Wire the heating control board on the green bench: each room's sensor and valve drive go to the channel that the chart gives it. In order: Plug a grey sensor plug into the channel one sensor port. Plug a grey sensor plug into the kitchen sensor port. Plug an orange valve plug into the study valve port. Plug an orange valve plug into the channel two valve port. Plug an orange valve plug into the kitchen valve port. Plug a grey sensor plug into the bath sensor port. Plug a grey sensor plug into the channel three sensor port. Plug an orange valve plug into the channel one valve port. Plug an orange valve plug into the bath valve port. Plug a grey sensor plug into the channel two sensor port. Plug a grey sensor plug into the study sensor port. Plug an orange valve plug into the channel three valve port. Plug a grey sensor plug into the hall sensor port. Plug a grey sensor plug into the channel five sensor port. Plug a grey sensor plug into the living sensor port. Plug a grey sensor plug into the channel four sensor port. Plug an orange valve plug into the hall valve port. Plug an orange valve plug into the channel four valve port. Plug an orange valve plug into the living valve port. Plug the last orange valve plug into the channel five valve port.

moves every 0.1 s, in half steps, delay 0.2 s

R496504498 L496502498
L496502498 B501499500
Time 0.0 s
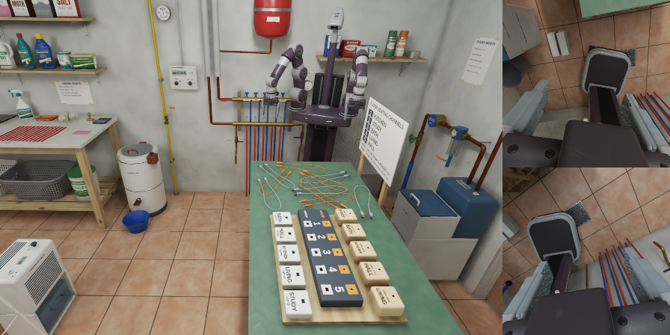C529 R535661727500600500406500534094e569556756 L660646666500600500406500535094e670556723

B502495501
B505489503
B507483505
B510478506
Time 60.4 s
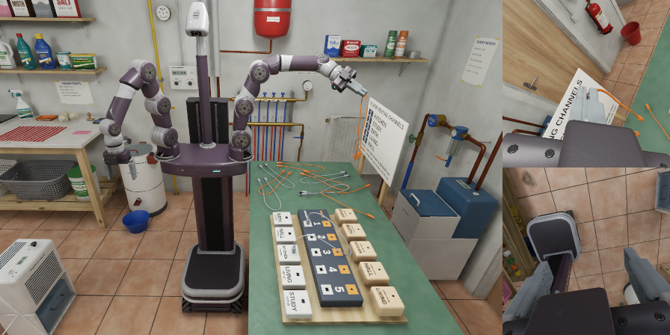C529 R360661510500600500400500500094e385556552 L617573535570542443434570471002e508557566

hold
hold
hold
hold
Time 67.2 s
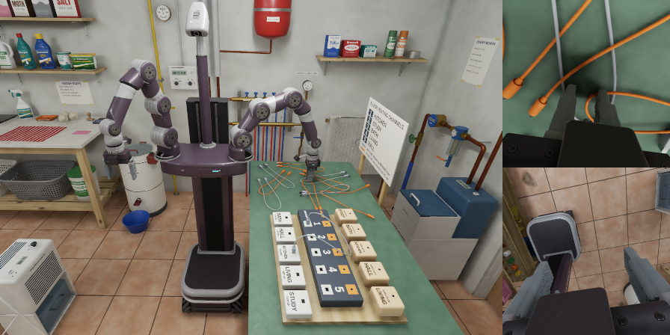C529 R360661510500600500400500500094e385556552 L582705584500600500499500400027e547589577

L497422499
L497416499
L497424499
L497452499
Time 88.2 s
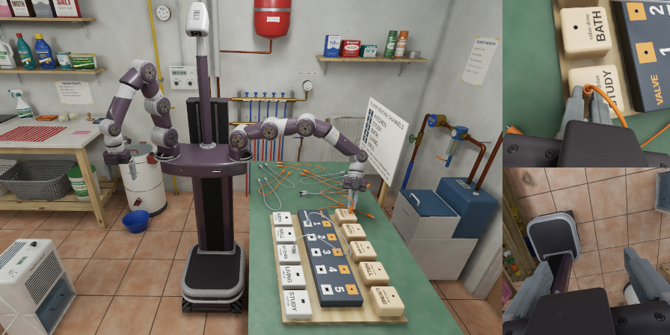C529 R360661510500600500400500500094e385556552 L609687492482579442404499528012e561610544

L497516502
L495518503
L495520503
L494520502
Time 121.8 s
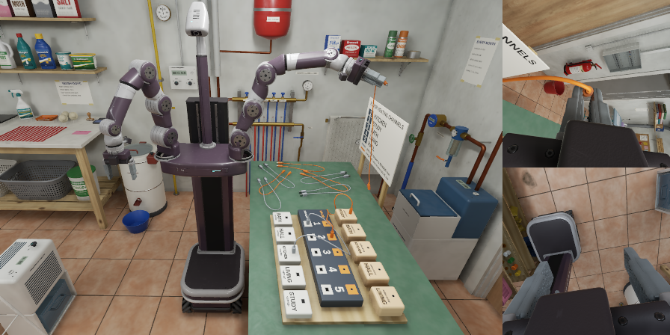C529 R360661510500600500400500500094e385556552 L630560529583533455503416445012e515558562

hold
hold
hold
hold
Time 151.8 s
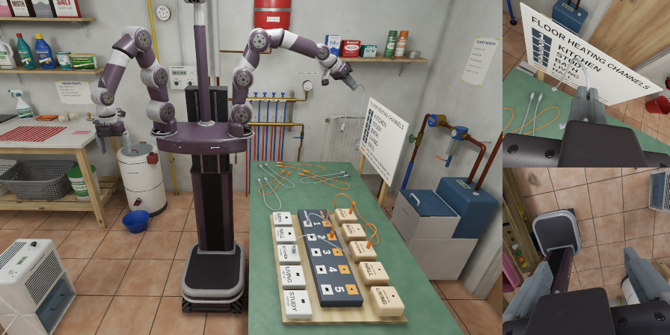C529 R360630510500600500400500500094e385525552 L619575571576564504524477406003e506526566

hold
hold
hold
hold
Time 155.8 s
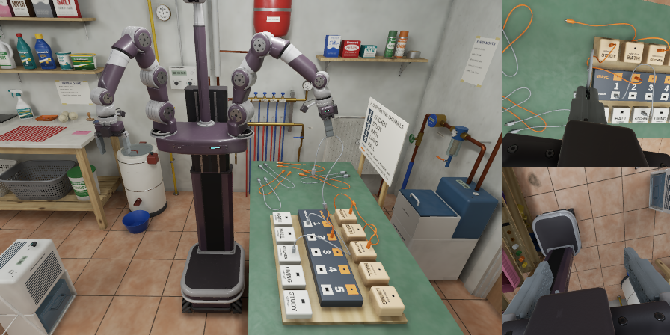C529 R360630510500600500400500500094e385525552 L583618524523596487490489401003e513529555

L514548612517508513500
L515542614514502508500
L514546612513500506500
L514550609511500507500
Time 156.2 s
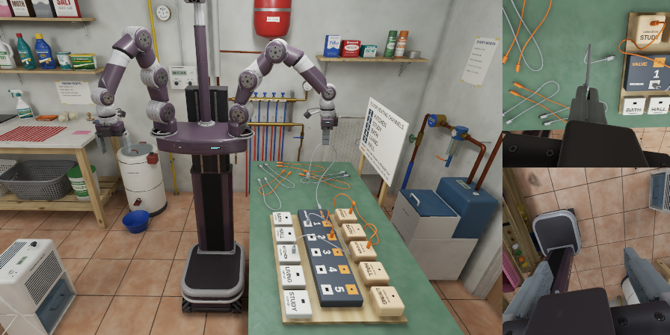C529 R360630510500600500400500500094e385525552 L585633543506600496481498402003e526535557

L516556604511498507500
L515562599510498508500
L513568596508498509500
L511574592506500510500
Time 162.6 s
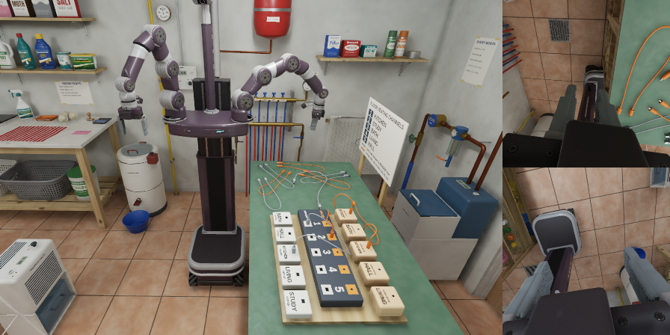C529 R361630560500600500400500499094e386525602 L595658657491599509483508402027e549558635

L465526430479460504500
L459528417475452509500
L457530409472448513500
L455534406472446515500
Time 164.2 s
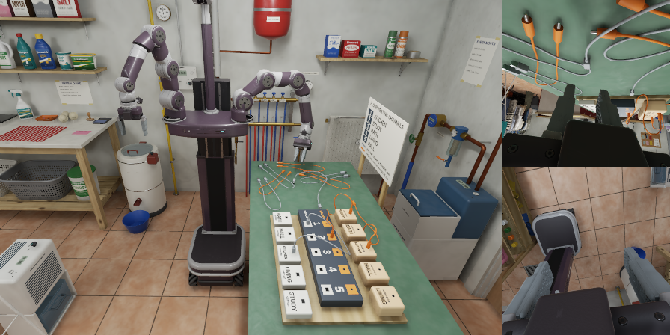C529 R361630560500600500400500499094e386525602 L566684595475572435590493457030e558579629

L494540490
hold
L497500499
L497498499500500500500
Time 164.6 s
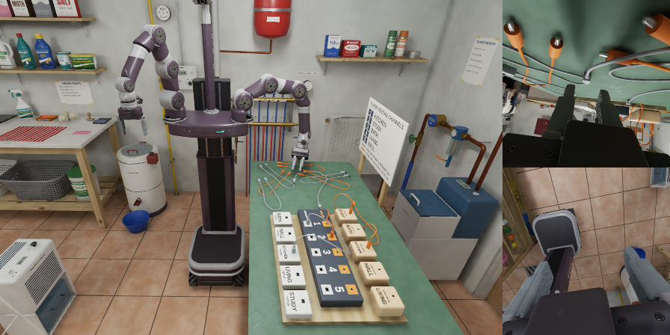C529 R361630560500600500400500499094e386525602 L564695590474566429594500466030e561591629

hold
hold
L491506478500496500492
L482512457500492500500
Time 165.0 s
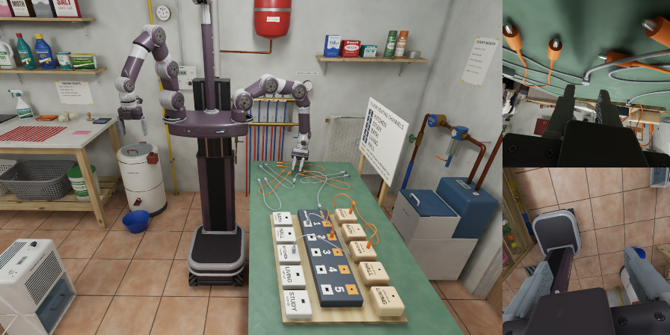C529 R361630560500600500400500499094e386525602 L564696589475566429594500467030e561591628

L480516453500490500500
L485516462499492498500
L490518473499494498500
L493518485
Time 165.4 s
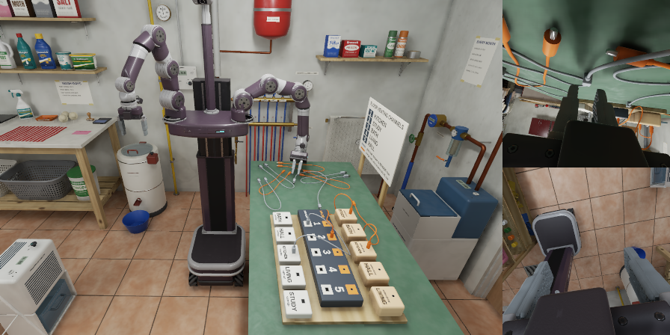C529 R361630560500600500400500499094e386525602 L561698583478566428596501471022e561593624

L496518493
L498514497500500500497
L499508498500500500497
L499500498502500499481
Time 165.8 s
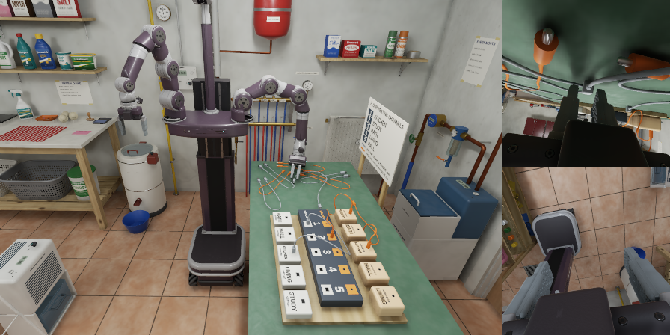C529 R361630560500600500400500499094e386525602 L560703579480566427596500473022e561597621

hold
hold
hold
L498492501
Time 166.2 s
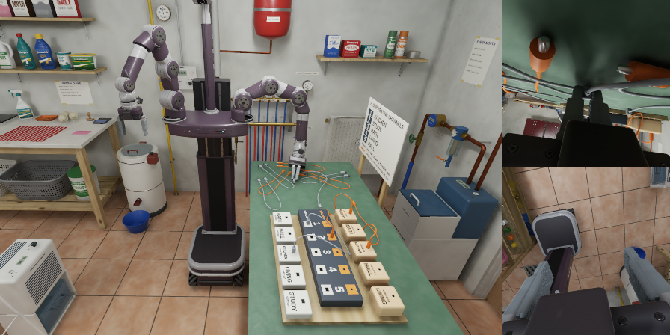C529 R361630560500600500400500499094e386525602 L560704578480566428596500473012e561597620

L498464497
L497436492499500498500
L495426492498508494500
L494430490496516486500
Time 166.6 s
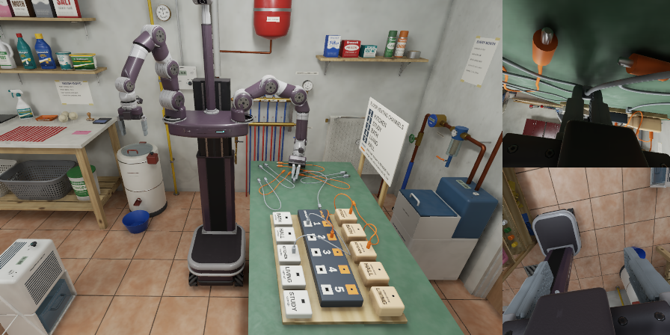C529 R361630560500600500400500499094e386525602 L560703578480566428596500473012e561594620

L493436488495528477500
L492442484495536470500
L491444475495540465500
L488448463495542463500
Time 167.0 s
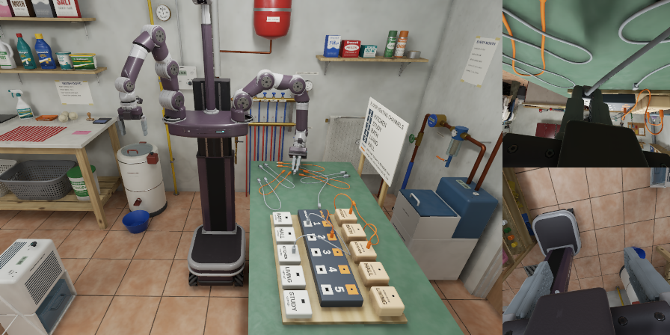C529 R361630560500600500400500499094e386525602 L559686576479567429592489463012e557580618

L485456453495544463500
L484466444495544463500
L483478440494544461500
L482488438494542461500
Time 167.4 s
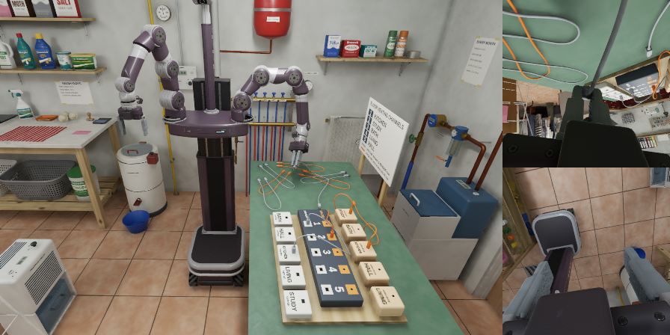C529 R361630560500600500400500499094e386525602 L558677570477570433575468442012e552569610

L484496437494542461500
L486498436494544461500
L483500435494544461500
L484500437496542460500
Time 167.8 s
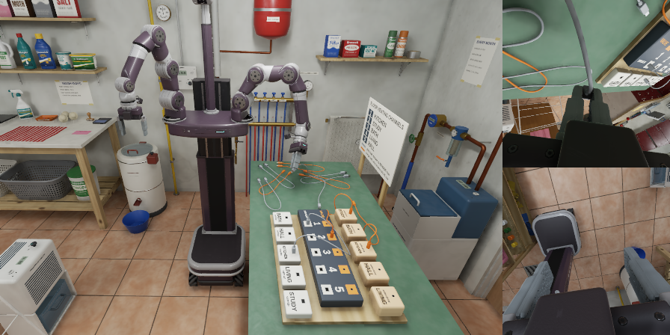C529 R361630560500600500400500499094e386525602 L554673557477575438541449424012e545565599

L486498436496542460500
L484498437494542461500
L483498435494542461500
L486498436494542461500
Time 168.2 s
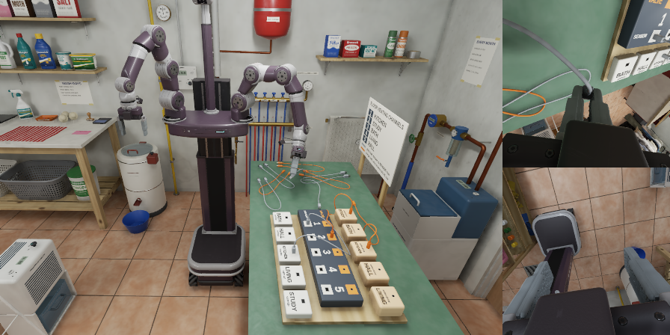C529 R361630560500600500400500499094e386525602 L551674544480579442499441419012e539564589

L486498436494542461500
L486500436494542461500
L486498436493544459500
L486498436493544459500e471508469
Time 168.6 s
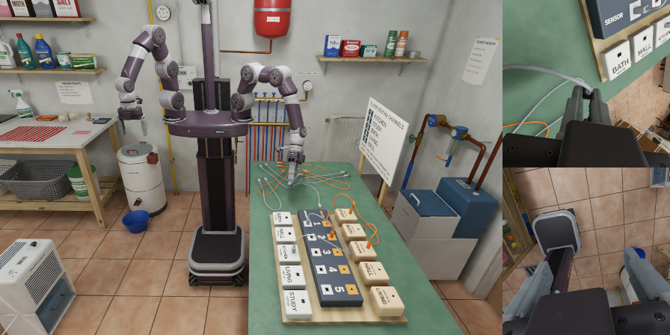C529 R361630560500600500400500499094e386525602 L547674528486582445453445431012e531565581

L486498436496542460500
L487498435496542460500
L486500436494542461500
L487504437494542461500
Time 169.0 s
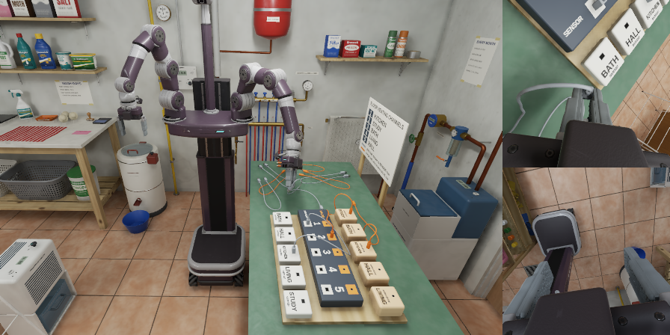C529 R361630560500600500400500499094e385525602 L544674516491583445423459451012e525567574

L487508442494538464500
L489514448496534467500
L491522459496528474500
L494530464495520482500
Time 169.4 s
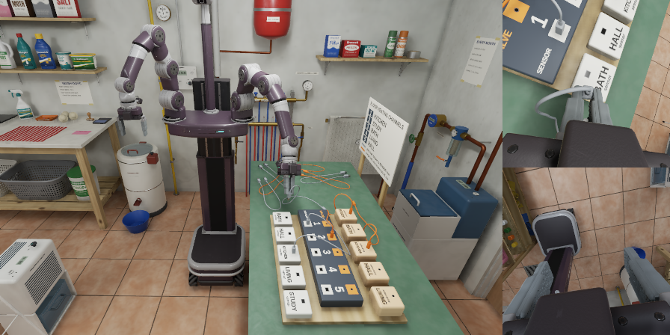C529 R361630560500600500400500499094e385525602 L541676500498583444402486483012e519573569

L494544471498510489500
L496552479
L498536489
hold
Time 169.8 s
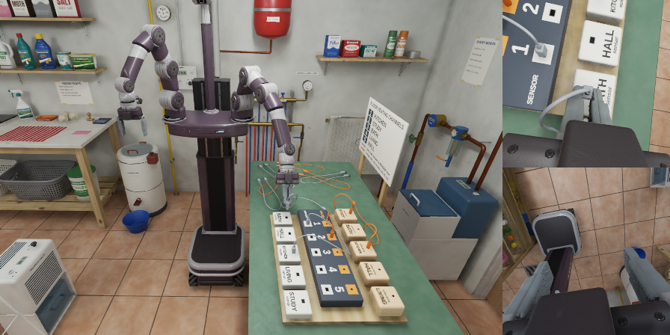C529 R361630560500600500400500499094e385525602 L539681492501581442400500498012e517582564

hold
L500498504
hold
hold
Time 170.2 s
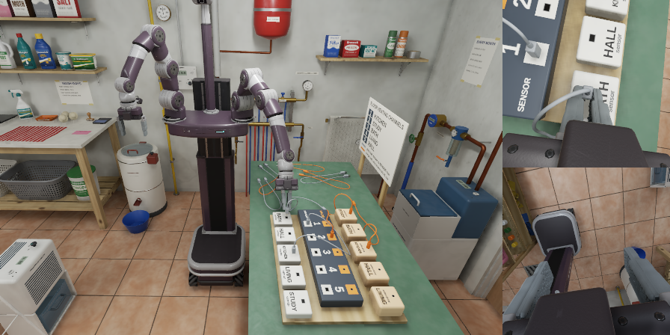C529 R361630559500600500400500499094e386525602 L538687490501581442400501499012e517587563

L501502502497500499500
L500506504496500500500
L502508506494500499500
L502508506494500499500
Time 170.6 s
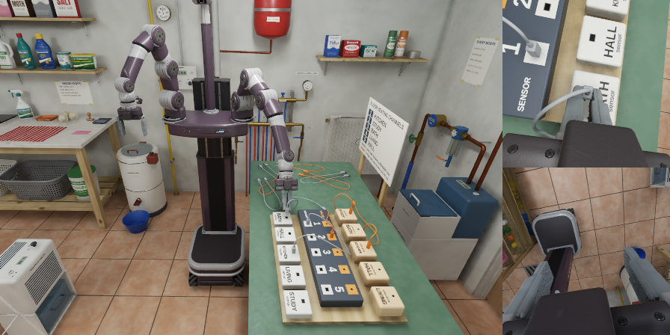C529 R361630559500600500400500499094e385525602 L538687490501581442400500498012e517588563

L500508504494502499500
L499506503
L499506503
L499508503
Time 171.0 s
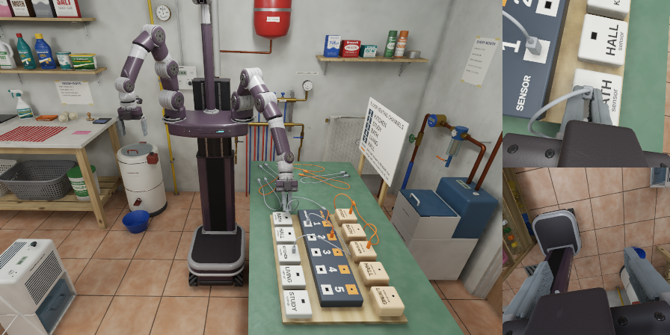C529 R361630560500600500400500499094e385525602 L539690491501579439400501499012e516592566

L499508503
L499508503
L499510503
L501512502
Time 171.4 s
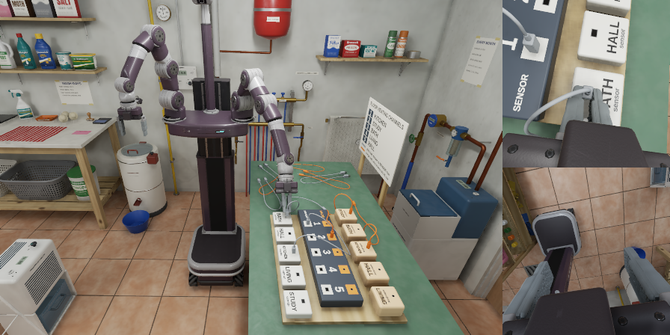C529 R361630559500600500400500499094e385525602 L539692491501579438400501499012e516593566

L501514502
L501514502
L499516503
L499518503
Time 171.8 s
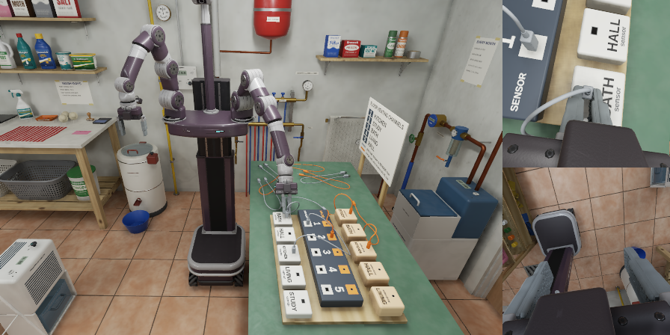C529 R361630560500600500400500499094e385525602 L539693491501578438400501499012e517595566

L499520503
L499522503
L502500499500500500500
L500500500502500499500
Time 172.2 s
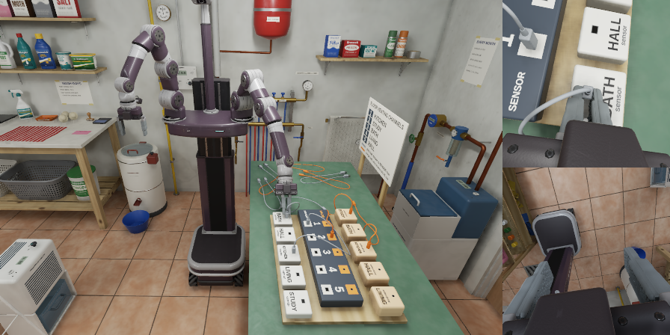C529 R361631560500600500400500499094e385525602 L539695491501578437400501499012e516597567

hold
L500500500500500500500
hold
hold
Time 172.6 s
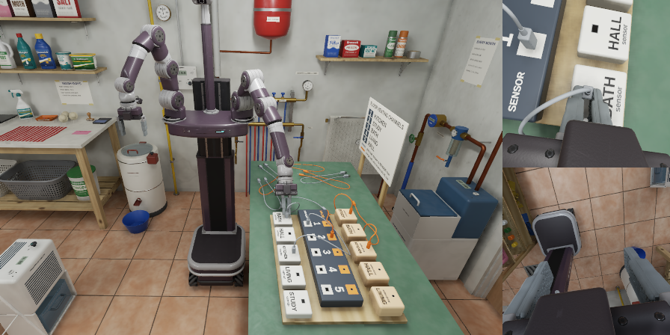C529 R361631559500600500400500499094e385525602 L539695491501578438400501499012e516596566

L501500502500500500515
L501500502502500499500
hold
hold
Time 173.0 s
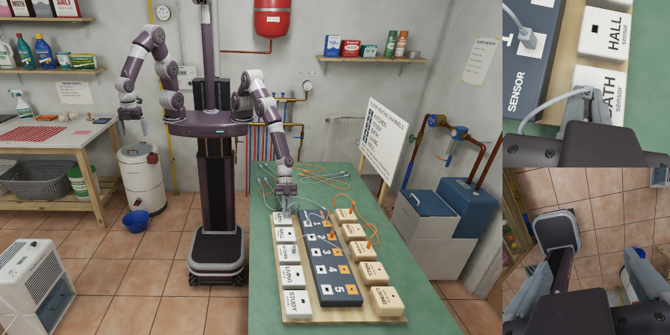C529 R361630560500600500400500499094e385525602 L539695491501578438400501499017e516597566

hold
L498476515
L498446534
L502414541501498502500
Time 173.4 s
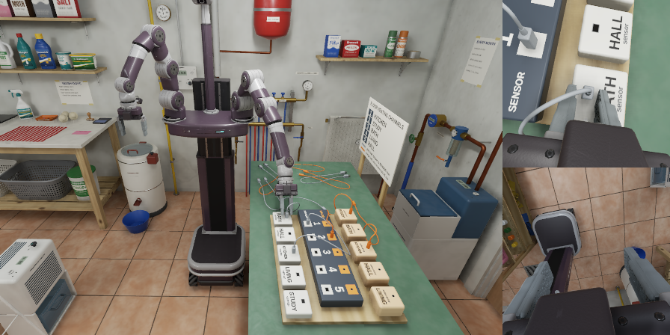C529 R361630560500600500400500499094e385525602 L539695491502579438400502499027e516597566

L506392539
L506408529498490508500
L507440515499476517500
L509460506497464525500
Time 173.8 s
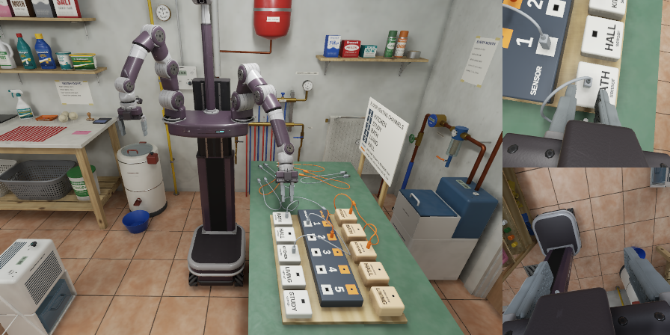C529 R361630560500600500400500499094e385525602 L539682497502579438400501498027e515581573

L514462508496456531500
L520464513495452534500
L528466518494450535500
L533472522494450535500
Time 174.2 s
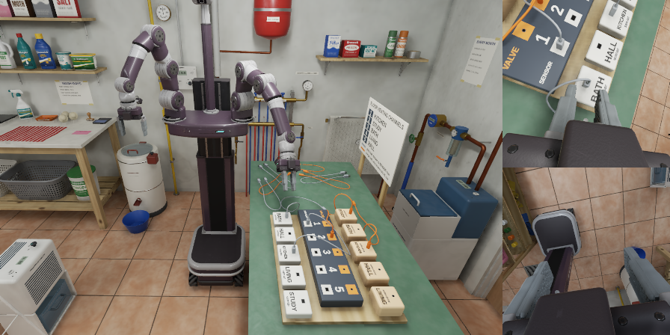C529 R361630559500600500400500499094e385525602 L542668500504578437404485475027e515572576

Re501500502 L534478524494450535500e519472504
L537484524494452535500
L539490525492452536500
L540492527492450536500
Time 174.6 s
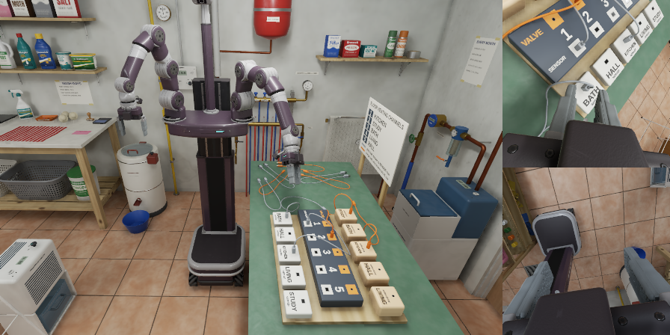C529 R361630560500600500400500499094e385525602 L548662504508577436427461444027e517565577

L539494528491450534500
L539496528491452534500
L539498528489452535500
L539498525489452535500
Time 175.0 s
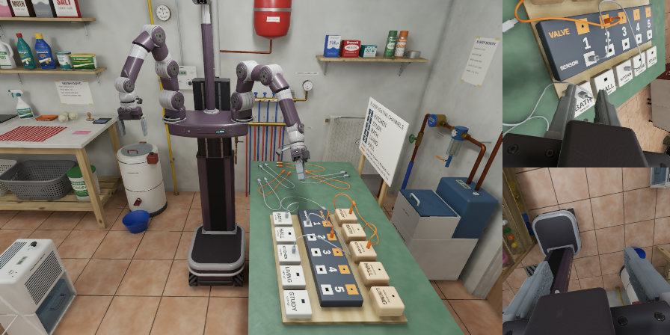C529 R361630559500600500400500499094e385525602 L557661509511575435464442427027e522563579

L538500526489452535500
L538500526486452535500
L539506528486452535500
L538510526487452536500
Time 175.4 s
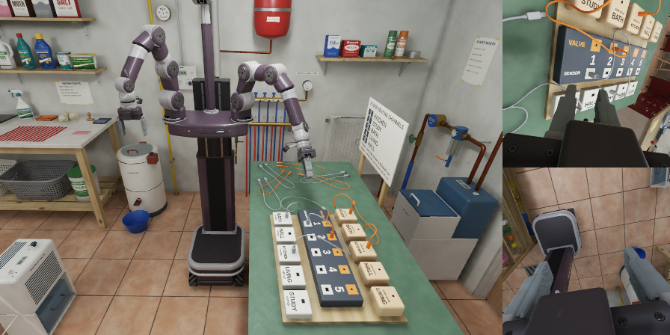C529 R361630560500600500400500499094e385525602 L565661514515574434508433426027e527562581

L537516524487454536500
L533522522486454535500
L529528520485454536500
L522532517485454536500
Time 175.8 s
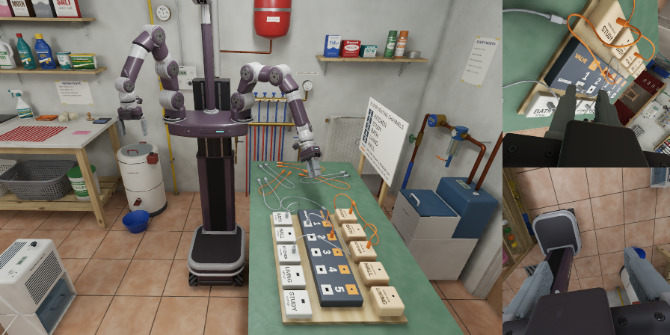C529 R361630560500600500400500499094e385525602 L573663519518572433550435443027e533564582

L518534514485454536500
L515538512483454537500
L511540510483454537500
L507542507482454535500
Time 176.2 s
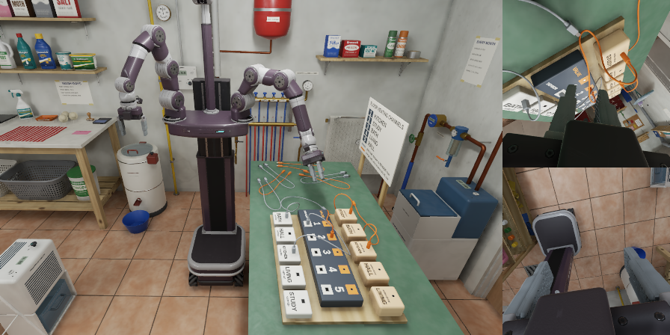C529 R361630560500600500400500499094e385525602 L579670522522570432581448472027e538570582

L505542504482454535500
L505540504482456535500
L503538505482458535500
L502534503483464530500
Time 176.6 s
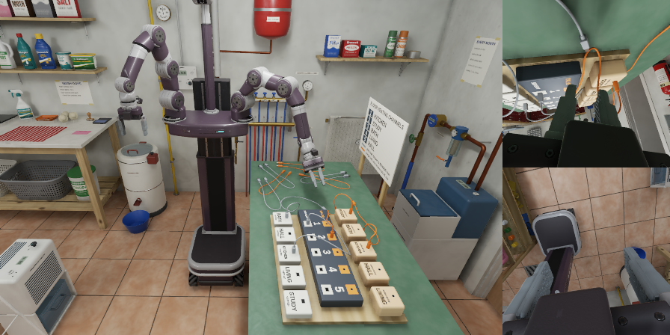C529 R361630560500600500400500499094e385525602 L581679524525568432595468503027e542578581

L500530504487472525500
L500538504491482515500
L503552505496490505500
L502544506
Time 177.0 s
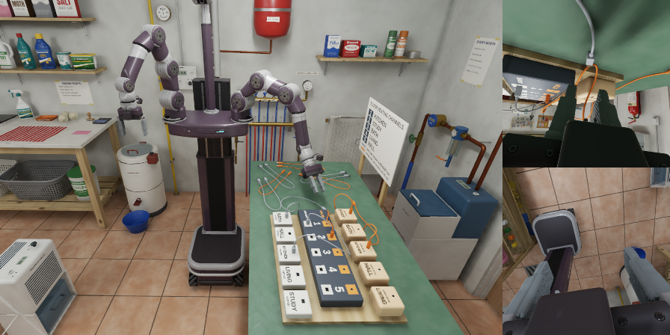C529 R361630560500600500400500499094e385525602 L582687524528567431594494533027e544585579

L500520504500500500500
hold
hold
hold
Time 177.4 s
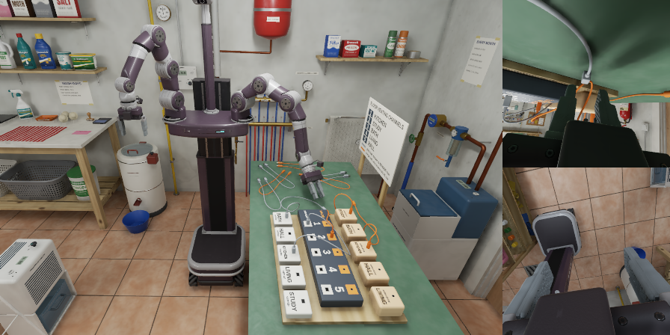C529 R361630560500600500400500499094e385525602 L583696525529566431592500539027e546593579

hold
hold
L499498503
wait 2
L505506482500502500500
L513514464500504500500
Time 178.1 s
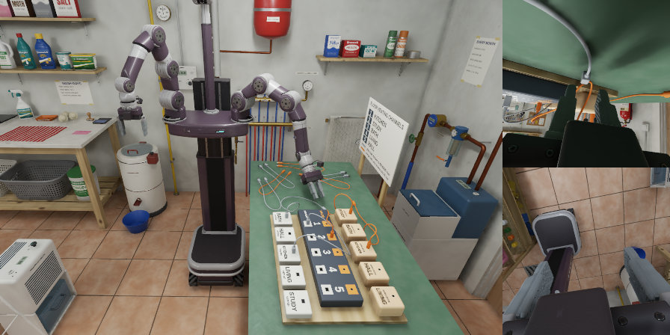C529 R361630560500600500400500499094e385525602 L583696525529566431592500539027e546593579

L514516458499504498500
L512516466499504498500
L508518479
L504518488
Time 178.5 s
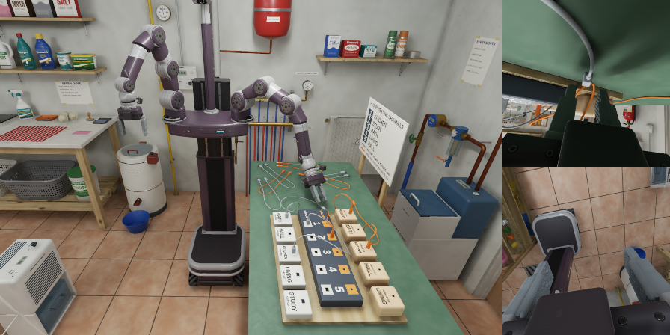C529 R361630560500600500400500499094e385525602 L585699519528566430593500537027e546597576

L501514494
L499510498500500500493
L500504500
L500500500
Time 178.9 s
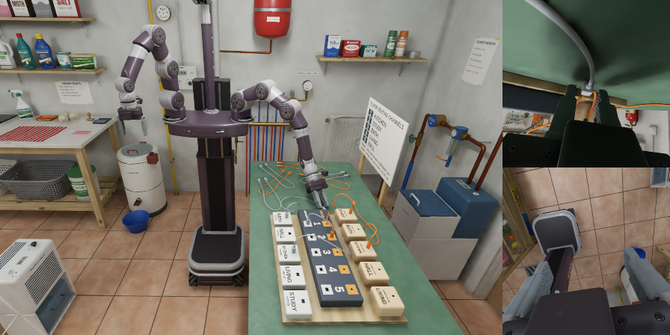C529 R361630560500600500400500499094e386525602 L586703515527566430593500536027e546603574

hold
L497498502498500501480
hold
hold
